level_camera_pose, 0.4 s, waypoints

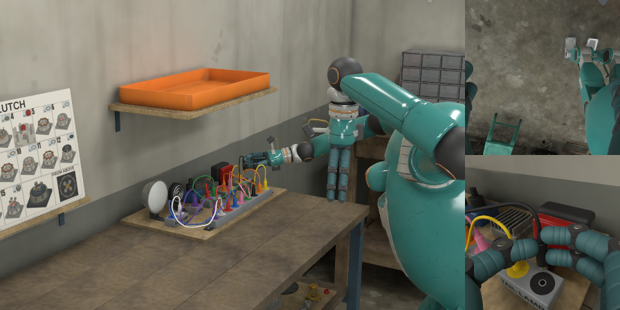R 37 658 2285, -98 18 -6, -7 -1 100, 3, tips 0 -12 130, 12 7 130, -12 9 131. L 229 427 1329, 0 100 0, 25 0 97, 126, tips 0 75 145, 12 -74 147, -12 -74 147. Base. Camera 752, 0 26 96, 100 0 0
R509665821402518494493499600003t500500500i500500500m500500500 L557607582500600500525500597126t500500500i500500500m500500500 B500500500

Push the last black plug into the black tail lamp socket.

R510669821401515494493499600000t500516490i500487492m500486492
